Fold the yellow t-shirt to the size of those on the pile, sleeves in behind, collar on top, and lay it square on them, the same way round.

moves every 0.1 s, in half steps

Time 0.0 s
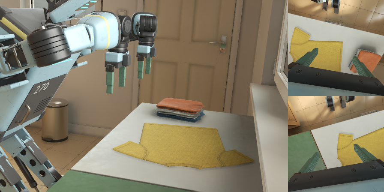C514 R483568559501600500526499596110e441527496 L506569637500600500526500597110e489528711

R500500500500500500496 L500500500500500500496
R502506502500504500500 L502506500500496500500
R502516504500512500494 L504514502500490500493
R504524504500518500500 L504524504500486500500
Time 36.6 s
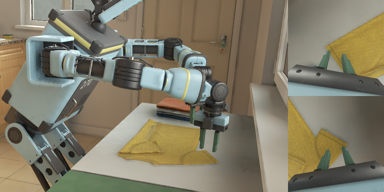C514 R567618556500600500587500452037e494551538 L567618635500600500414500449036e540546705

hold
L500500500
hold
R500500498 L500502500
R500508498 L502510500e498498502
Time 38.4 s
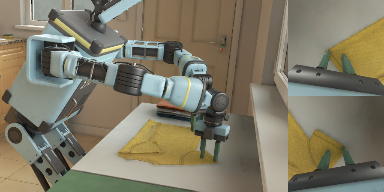C514 R568626555500600500588500453037e495555540 L568626635500600500414500450036e540550703

R500506500 L500506500
R500508500 L500508500
R500508500
R500510500500500500497
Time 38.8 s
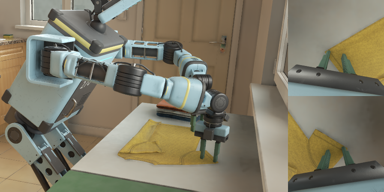C514 R568627555500600500588500453036e495556540 L568626635500600500414500450036e540551703

R498510500500500500509
hold
hold
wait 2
R498508500500500502494 L498508500500502500494
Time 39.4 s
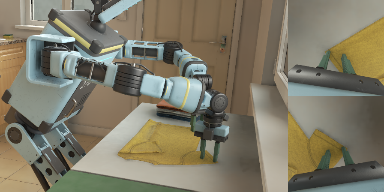C514 R568627555501600500588499453036e495556540 L568626635500600500414500450036e540551703

R496508500 L498506498
R494508502500500502496 L496506498500500500490
R494508502 L494506498
R494508502500500500495 L494506498500500502496
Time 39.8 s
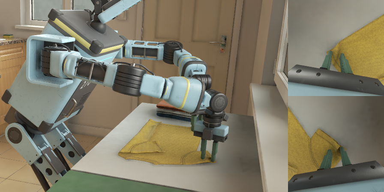C514 R568627555500600500588500453027e494556539 L568626634501600500413501450026e540550703

R494508502 L494508496
R494508502500500502495 L494508496500500500495
R492508502 L494506496
R492508502500500502496 L494506498500500502496
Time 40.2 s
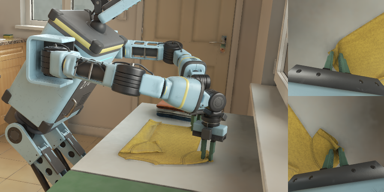C514 R567627556501600500588499453017e494555538 L567626633501600500413501450017e540550703

R494508502 L494508498
R494508502500500502496 L494508498500500500496
R494508502 L494506496
R494508502500500500497 L494506498500500502497
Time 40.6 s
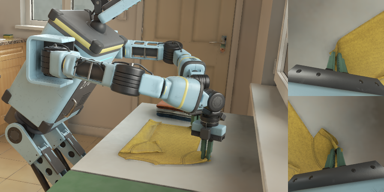C514 R566627556500600500588500453008e493555538 L566626633501600500413501450008e540550702

R492508502 L494508498
L496508498
L496506498
hold
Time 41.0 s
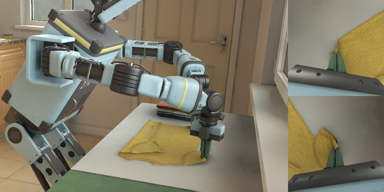C514 R565627557501600500588499453003e493555537 L565626633500600500413500450003e540550702

L498508500
hold
hold
hold
L498506500
R498510500
L498508500
R498508500
hold
hold
hold
hold
L498506500
hold
hold
L500508500
hold
hold
hold
hold
R498510500
hold
R498508500
L500506500
hold
hold
L498508500
hold
hold
hold
R498510500 L500506500
hold
R498508500
L500508500
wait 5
R498510500
L498506500
R498508500
L500508500
hold
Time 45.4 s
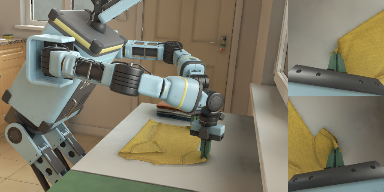C514 R565627557501600500588499453003e493555537 L565626632500600500413500450003e540550702

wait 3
R498510500
L500506500
hold
hold
R490500502500498502500 L498502502498504498500
R482490503500496500500 L494498502498510494500
R480480503500496496500 L492494502498514492500
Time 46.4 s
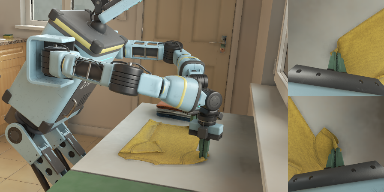C514 R563626557501600500589499454003e491554535 L565626633502600499412502453003e540550703

R478472505500494494500 L492490502498516492500
R476470505498494494500 L492488502498518492500
R474470505498494494500 L492488502498520492500
R472468507498494494500 L492486502498520490500
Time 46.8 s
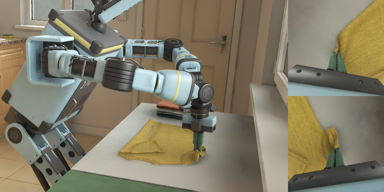C514 R558620559506600499591494458003e486550528 L563624633508600497406507466003e540547706

R470464507496494492500 L490486502500522488500
R468464507496492492500 L490486504500524488500
R468466507498492492500 L490486504500524488500
R466466509496492490500 L490486504501524486500
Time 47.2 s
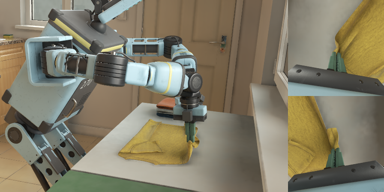C514 R551611560513599497592487464003e480545522 L561620634517598495403516483003e539544709

R466468509496492490500 L488486504503526486500
R464470509496490492500 L488486504503528486500
R462472509496490492500 L488488502505528484500
R462476511494492490500 L488490504505526484500
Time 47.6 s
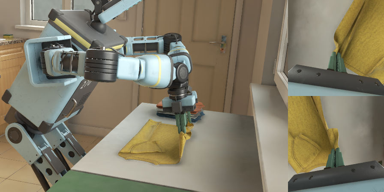C514 R543605563521598495593479471003e473541517 L558617634527596492404528504003e539541712

R462484511494492490500e473484483 L488492504505526484500e498478502
R462494509496490490500 L488496504507526484500e498482502
R462502509496490490500 L488500502507528484500e498488498
R462512509494492490500 L488504504507528484500e498492498
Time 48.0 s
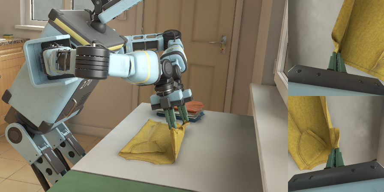C514 R534603565529595493593470478003e467539513 L555616635537592490411539524003e538537712

R462516511494492490500 L488504504509526484500e500496500
R462518511494492492500 L488506504509524484500e500496496
R464522509494492492500 L488508504509524484500
R466528509494492492500 L488510504509522484500
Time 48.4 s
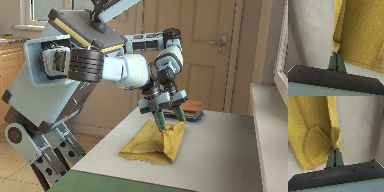C514 R526607567537592490591462486003e463541511 L553618636546588487423547543003e538536712

R466526509494492492500 L490508502509522484500
R468526509494492492500 L490508502511520484500
R470526509496492492500 L490508504511518486500
R470526507496494492500 L492510504509518486500
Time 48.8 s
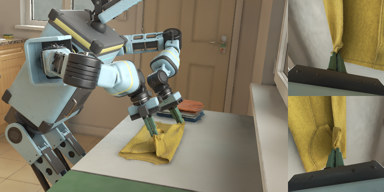C514 R519613569543589489589456493003e461545509 L550619636554583486437552558003e538536709

R472524505494496494500 L492510502508516488500
R476522505494494494500 L492508502508514488500
R478522505496494494500 L492506502508514488500
R480520505496496496500e502512500 L492506502506512490500
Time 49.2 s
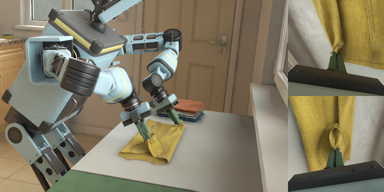C514 R513618570548587487587451498003e460550508 L549621637560578484449553568003e539537707

R484516505496498496500e506510502 L494506502506510492500
R492508504e504506502
hold
hold
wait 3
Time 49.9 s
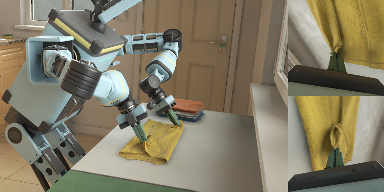C514 R511620571550585486586449500003e461551509 L548622637562577483454553571003e539537705

R496498500502500504508 L496498500500498504508
R490496502504500508516 L492494502500498508515
R490496502504500510500 L492494504500498508500
R490496504504500510507 L492494504500496510508
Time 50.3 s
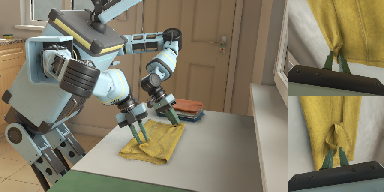C514 R510619571546588488589454499019e460550508 L546621637559579484451551570018e538536707

R492496502504500512500 L492494502500496510500
R492494502502502512500 L492494500500496510500e498486504
R498494500504506510500 L496492500501494514500
R502492498506510510500 L500490500501490516500
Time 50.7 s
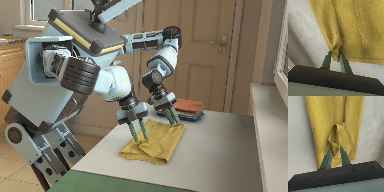C514 R508618572538592490592461496026e460548508 L545620638552584486444546569026e538533708

R504490496505514514500 L502488500501486520500
R506486498507516518500 L502484500501484526500
R508484498507518520500 L502482500501482530500
R508484498509520520500e512480508 L500480498503480532500
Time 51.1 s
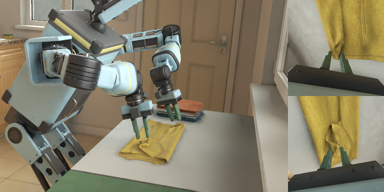C514 R510615571525596491595474482026e462545509 L545616638537593493428533561026e537531710

R506482498509520520500 L500480498503480532500
R506482498509520520500 L500480498501480530500
R506484498509518518500 L500482500501482530500
R508484500507518516500 L502480498503484528500
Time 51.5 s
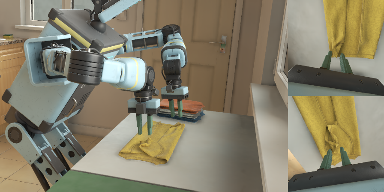C514 R511611571509600497594490467026e463542511 L545612637514599498414513550026e537532711

R506486498505516514500 L500484498503486524500
R504490498506512512500 L500488498501488518500
L500494500500494510500
hold
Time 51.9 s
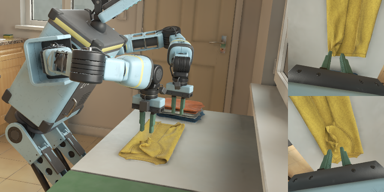C514 R512609571501600500591499458026e465542511 L545609637500600500410500543026e538533711

R500500500500500500500 L500500500
hold
R502500500500500500495 L502500498500500500495
R512504500 L510500492500502500500
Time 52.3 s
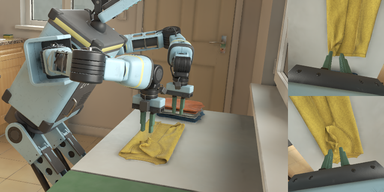C514 R512609571501600500591500458021e465542511 L546609637500600500410500543021e538533711

R522506499500500500495 L519502487500506500495
R526508499 L523504485500508500500
R524510499500500500496 L523506485500510500496
R522512499 L521508487500510498500
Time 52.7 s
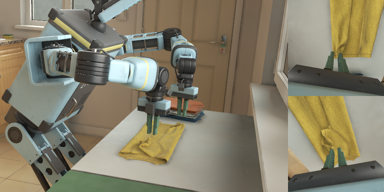C514 R518611571500600500591500458012e468543513 L550610633500600500413500549013e538535708

R522512499500500500497 L518510489500510498497
R520514501 L516512489500510500500
R518516501 L514514491500510500500
R512516500 L512516492500510500500
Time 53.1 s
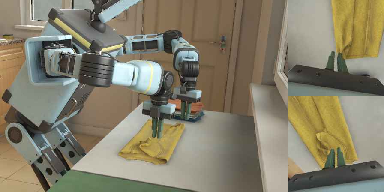C514 R522614570500600500591500458008e471544515 L554613631500600500417500555010e539537704

R508518500 L510516494500510500497
R504522502 L506518496500510500500
R502526504500500500503e508506504 L504522498500510500500
R500528504500500500503e506506504 L502528500500508500500e502508496
